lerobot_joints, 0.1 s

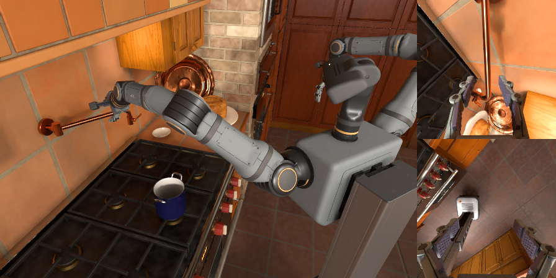R joints 5 146 109 146 -78 11, 402 -337 403, 0 0 -100, 0 -100 0, 106. L joints -24 137 74 130 -26 98, 674 554 423, 76 23 -61, 61 9 79, 52. Torso joints 815. Camera -344 629 900, 75 -38 -54, -45 -89 0
{"right_j1.pos": 4.8, "right_j2.pos": 146.3, "right_j3.pos": 109.3, "right_j4.pos": 145.7, "right_j5.pos": -78.5, "right_j6.pos": 10.8, "right_grip.pos": 100, "left_j1.pos": -24.3, "left_j2.pos": 137.1, "left_j3.pos": 73.7, "left_j4.pos": 130.3, "left_j5.pos": -26.0, "left_j6.pos": 97.7, "left_grip.pos": 49, "t1.pos": 814.6}

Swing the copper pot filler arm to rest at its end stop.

{"right_j1.pos": 4.9, "right_j2.pos": 146.3, "right_j3.pos": 109.3, "right_j4.pos": 145.7, "right_j5.pos": -78.5, "right_j6.pos": 10.8, "right_grip.pos": 100, "left_j1.pos": -25.0, "left_j2.pos": 137.2, "left_j3.pos": 73.3, "left_j4.pos": 129.0, "left_j5.pos": -24.4, "left_j6.pos": 100.3, "left_grip.pos": 49, "t1.pos": 814.6}
